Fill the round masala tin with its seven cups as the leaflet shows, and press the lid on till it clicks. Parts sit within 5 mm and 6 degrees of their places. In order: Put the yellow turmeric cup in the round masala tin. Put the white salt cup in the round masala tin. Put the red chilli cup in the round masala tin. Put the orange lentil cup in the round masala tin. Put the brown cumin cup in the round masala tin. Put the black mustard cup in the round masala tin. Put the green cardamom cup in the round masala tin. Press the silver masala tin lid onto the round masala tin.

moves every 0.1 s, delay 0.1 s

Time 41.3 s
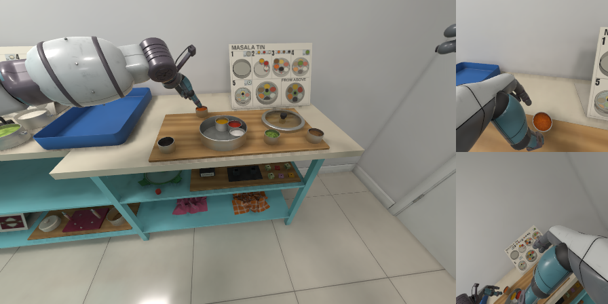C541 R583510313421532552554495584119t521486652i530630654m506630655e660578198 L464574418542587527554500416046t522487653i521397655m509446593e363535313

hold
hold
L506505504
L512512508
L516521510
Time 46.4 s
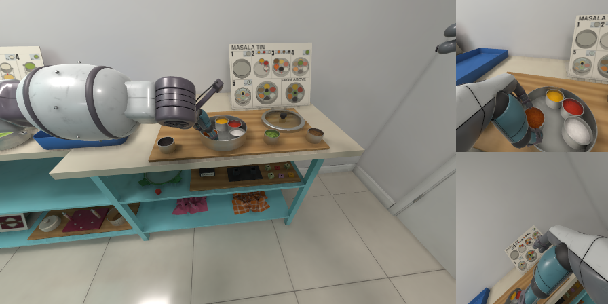C541 R583510313421532552554495584119t521486652i530630654m506630655e660578198 L484584371540587529558500418033t522479653i522408654m509444579e365536315

Lt500501500i500499500
hold
Lt500501500i500500499
L500499499t500502500i500499500
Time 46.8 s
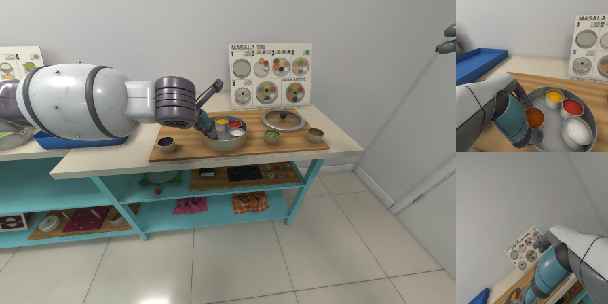C541 R583510313421532552554495584119t521486652i530630654m506630655e660578198 L484584371540587529558500418035t522480653i522407655m509444579e365536315

L500493499t500503500i500498500
L501485500t500504500i500498500
L508478500500501499500t500502500i500498500m500500501
L518476501500503499500t499500500i500498500m500501507
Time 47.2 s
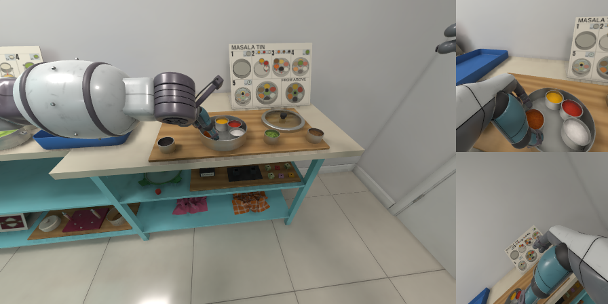C541 R583510313421532552554495584119t521486652i530630654m506630655e660578198 L485579371541587529557500418039t522484653i522404655m509444579e366535315

L533484501500506499500t500502500i500495500e521490517
L546493502501508499500t500504500i500493500m500500507e529492523
L554500502501510498500m500500507e534497525
L556500503501511498500t500502500m500500507e537501525
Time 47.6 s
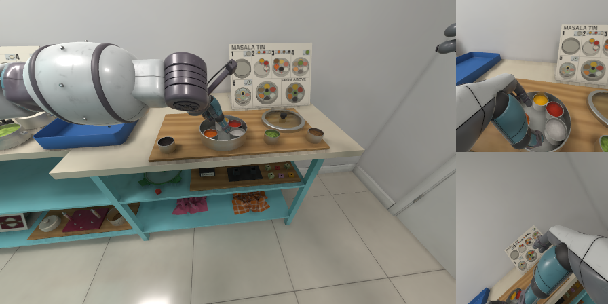C541 R583510313421532552554495584119t521486652i530630654m506630655e660578198 L502574372545586525548500412045t522486653i521398655m509445587e377532324

L556501502500511498500e538502524
L557500501501511497500e539502522
L558499502501511497500e539501520
L557500502501511497500e538501518
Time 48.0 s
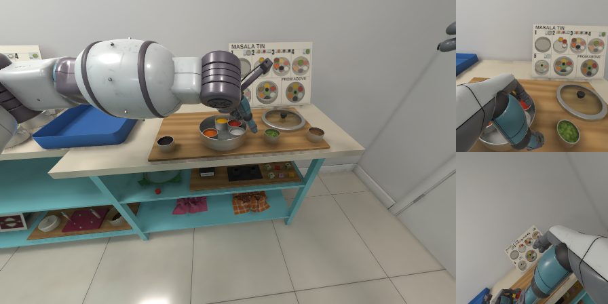C541 R583510313421532552554495584119t521486652i530630654m506630655e660578198 L526574372550585518534499406046t522487653i521397655m509445592e394532333

L557501502501511497500e540504517
L557501502501510497500e539505516
L557500503501510497500e540504514
L557500503501511497500e541504512
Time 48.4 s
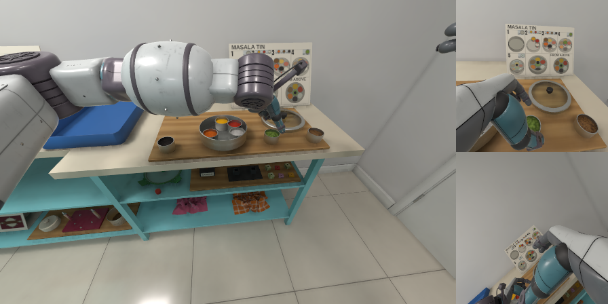C541 R583509313421532552554495584119t521486652i530630654m506630655e660577198 L549574372555583510520499402046t522487653i521397655m509445592e411532339

L555500502501511497500e539504510
L551501502501510497500e535504508
L539500502501507497500
L525500502501504498500
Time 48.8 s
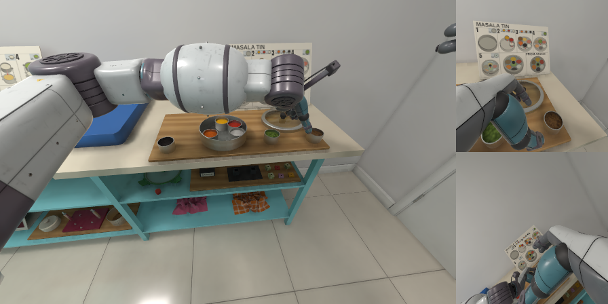C541 R583510313421532552554495584119t521486652i530630654m506630655e660578198 L569575373558582504507500400046t522487653i522397655m509445592e426534343

L510501501
L503499501500501499500
hold
hold
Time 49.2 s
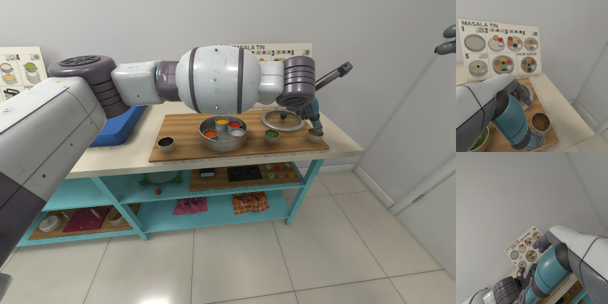C541 R583510313421532552554495584119t521486652i530630654m506630655e660578198 L573575373558581502504500400046t522487653i522397655m509445592e428535343

L507506501
L514512503
L518520503e517509503
L517523504t500497500i500502500e516510502
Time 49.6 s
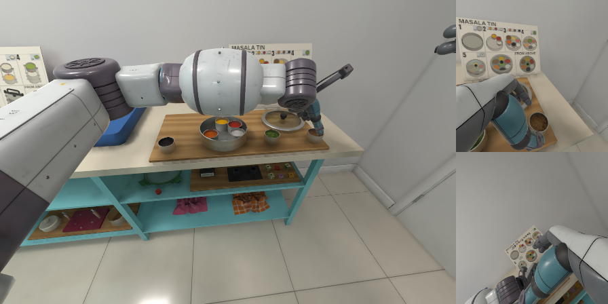C541 R583510313421532553554495584119t521486652i530630654m506630655e660578198 L577578374559581502504499400046t522487653i522397655m509445592e432537344

L510521502t500494500i500505500e510511501
L504514501i500509500e504508500
L499509499t500495500i500505500
L500502500501499500500t500496500i500505500
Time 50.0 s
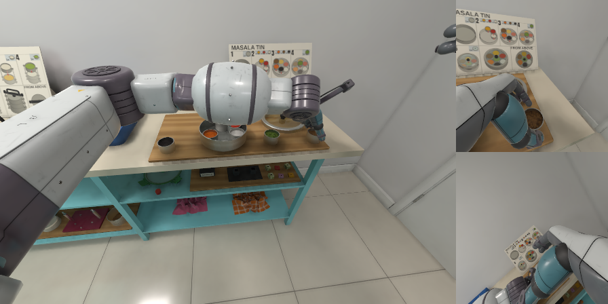C541 R583510313421532552554495584119t521486652i530630654m506630655e660578198 L580586375559581502504499400037t522482653i521403655m509445592e435541344

L500500500i500504500
L500500500500500500500t499497500
Lt500501500i500501500
L500499500t500497500i500504500m500500499
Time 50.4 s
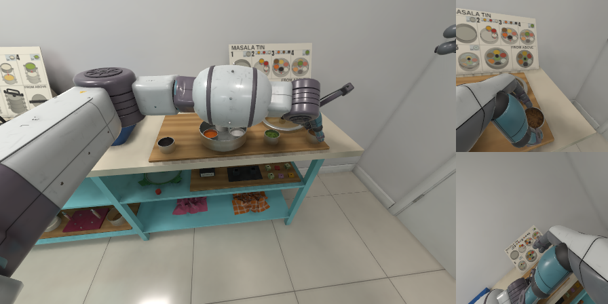C541 R583510313421532552554495584119t521486652i530630654m506630655e660578198 L580586375559581503505500400033t521480653i521406655m509445592e435541344

L500493500t501493499i501507499m500501496
L500485500t500490499i501509499
L499472500t501491499m500500496e499484500
L497464500t500489499i501510499m500500496e496478499
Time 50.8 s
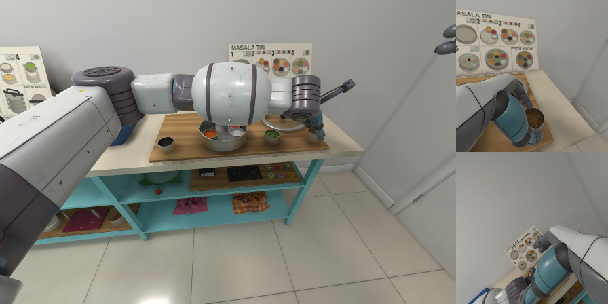C541 R583510313421532552554495584119t521486652i530630654m506630655e660578198 L580580375559581503505500400031t521479653i522408655m509446588e435538344

L488468501500502500500t501490499m500500496
L477478503500504500500m500500496
L462490506500506500500e458499494
L452495507500508500500t501492499i501508499m500500496e447499490
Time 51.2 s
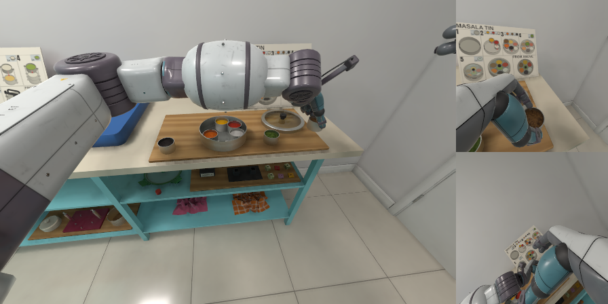C541 R583510313421532553554495584119t521486652i530630654m506630655e660578198 L572570376559581500500500400031t521478653i522408655m509446584e425533343

L446500508500509500500t501493499i501507499e441502486
L445499507500510499500t501494499i501506499m500499497e440502482
L445500507499510500500e440502479
L445500508499510500500m500499500e444501477
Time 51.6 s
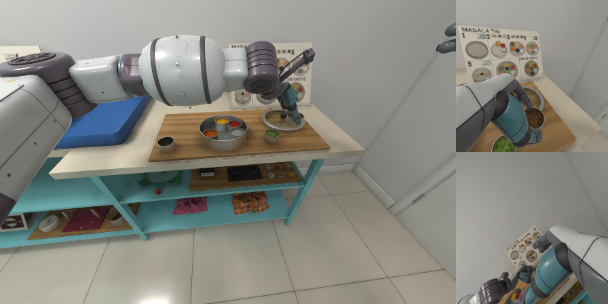C541 R583510313421532552554495584119t521486652i530630654m506630655e660578198 L550570378558581493487500401032t522479653i522408655m509445580e401533336

L445500508500510500500t501491499i501508499e446504475
L444501507500510500500t500490499i501509499m500500499e451503474
L444500507500510500500t500489499i501510499e455502473
L445500507499510500500e457503472
